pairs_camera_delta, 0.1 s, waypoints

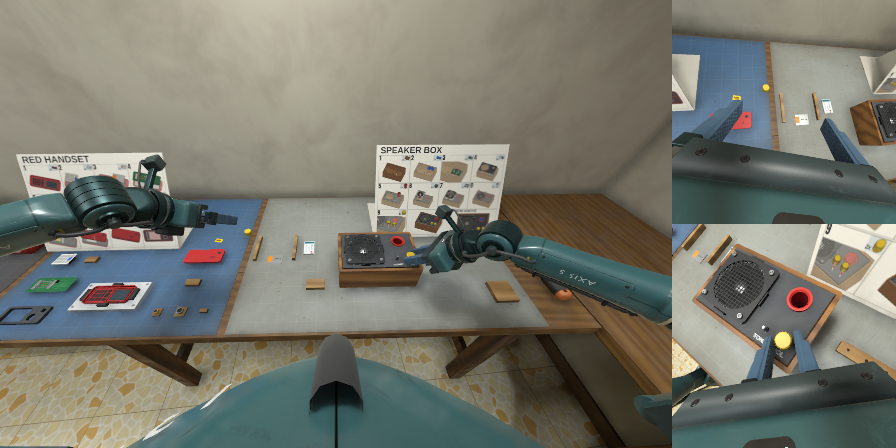R 203 86 591, -48 27 84, 69 -48 55, 28. L -297 -18 527, 19 6 98, 97 15 -20, 110. Base. Head 0 43. Camera 564, 0 -73 -68

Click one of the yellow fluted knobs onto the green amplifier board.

R: position x=+2 y=-3 z=-5 rotation rx=+0.2 ry=+0.2 rz=-0.1 grip=+1 | L: position x=-1 y=+1 z=+9 rotation rx=-0.5 ry=+0.0 rz=+0.3 | base forward=+0 left=+0 turn_left=+0.0
